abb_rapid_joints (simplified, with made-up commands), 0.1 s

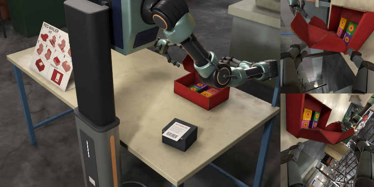R joints 26 15 56 79 -91 -124, 560 -164 214, 8 91 -41, -41 40 82, 120, tips 0 -69 145, 12 68 147, -12 68 147. L joints 16 15 62 88 -76 -99, 552 151 183, 29 -90 -32, -7 32 -95, 102, tips 0 60 146, 12 -59 147, -12 -59 147. Torso joints 872. Base. Camera -762 -1068 1048, 55 65 -52, 76 -65 -3
T_ROB_R: MoveAbsJ [26.5,15.4,55.5,79.4,-90.5,-124.5], v10, fine, tool0;
T_ROB_R: g_MoveTo 119.9;
T_ROB_R: Set_thumb [0.0,-68.9,145.4];
T_ROB_R: Set_index [11.5,68.4,146.5];
T_ROB_R: Set_middle [-11.5,68.0,146.7];
T_ROB_L: MoveAbsJ [15.6,14.5,62.0,87.5,-76.1,-99.4], v10, fine, tool0;
T_ROB_L: g_MoveTo 101.9;
T_ROB_L: Set_thumb [0.0,60.2,145.7];
T_ROB_L: Set_index [11.5,-58.6,146.6];
T_ROB_L: Set_middle [-11.5,-59.0,146.6];
Set_torso [872.4];
Set_base [0.0,0.0,0.0];

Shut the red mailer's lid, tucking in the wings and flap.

T_ROB_R: MoveAbsJ [32.2,14.3,44.7,80.5,-93.0,-121.4], v500, fine, tool0;
T_ROB_R: g_MoveTo 120.4;
T_ROB_R: Set_index [11.5,68.5,145.9];
T_ROB_R: Set_middle [-11.5,68.3,146.6];
T_ROB_L: MoveAbsJ [17.8,12.9,62.2,85.1,-76.2,-97.1], v200, fine, tool0;
T_ROB_L: g_MoveTo 101.8;
T_ROB_L: Set_thumb [0.0,59.7,145.6];
T_ROB_L: Set_index [11.5,-59.0,146.4];
T_ROB_L: Set_middle [-11.5,-59.5,146.8];
